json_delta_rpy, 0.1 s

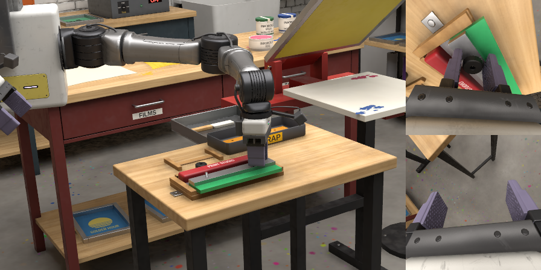R 492 57 198, 5 63 -77, 98 -19 -9, 94. L 525 593 51, 0 0 -100, 92 -39 0, 34. Camera 1976 240 608, -94 15 -32, 17 98 -6

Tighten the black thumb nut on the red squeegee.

{"left": {"rotation": {"roll": -0.1, "pitch": 0.0, "yaw": 11.9}}}
